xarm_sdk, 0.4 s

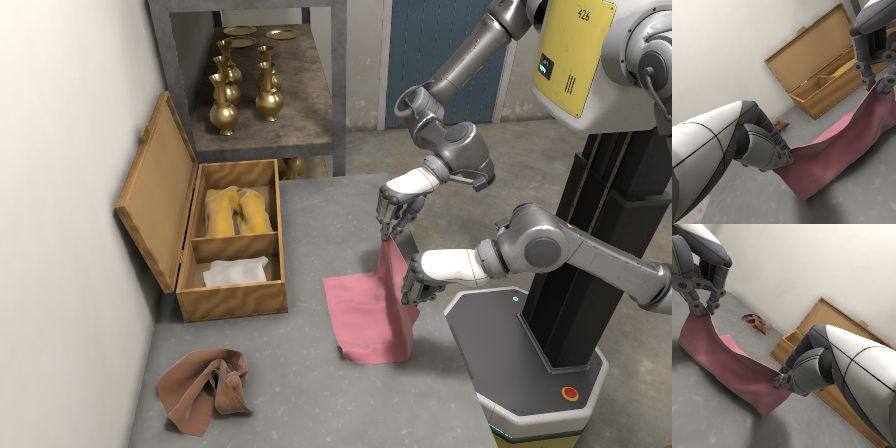R 510 183 123, 32 15 -94, 90 26 35, 0, tips 18 45 135, 17 60 136, 7 48 68, -11 47 60. L 510 365 124, 34 -9 -94, -93 12 -35, 0, tips 17 -45 135, 17 -59 136, 7 -49 67, -11 -47 60. Base. Camera 710 924 742, -9 -78 -61, -99 12 0
right.set_servo_cartesian([510.2, 183.4, 123.4, 159.8, -3.1, 107.1])
right.set_gripper_position(0)
right.move_thumb(17.6, 45.4, 135.0)
right.move_index(17.3, 60.1, 135.9)
right.move_middle(7.0, 48.5, 68.1)
right.move_ring(-10.8, 46.7, 60.4)
left.set_servo_cartesian([509.9, 365.5, 124.4, -159.5, -2.2, -98.3])
left.set_gripper_position(0)
left.move_thumb(17.5, -44.8, 135.3)
left.move_index(17.3, -59.4, 136.3)
left.move_middle(7.2, -48.6, 67.4)
left.move_ring(-10.8, -47.1, 60.1)
base.move(0.0, 0.0, 0.0)

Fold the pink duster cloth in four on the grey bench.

right.set_servo_cartesian([504.7, 182.7, 112.6, 162.5, -3.5, 107.5])
right.move_thumb(20.7, 69.1, 124.8)
right.move_index(22.2, 36.1, 125.3)
right.move_middle(6.9, 47.9, 68.3)
right.move_ring(-10.8, 46.1, 60.5)
left.set_servo_cartesian([504.1, 365.1, 112.7, -162.3, -2.6, -98.4])
left.move_thumb(20.5, -69.9, 125.3)
left.move_index(22.2, -35.1, 125.8)
left.move_middle(7.2, -48.5, 67.7)
left.move_ring(-10.8, -46.5, 60.0)
base.move(-0.1, 0.0, 0.0)
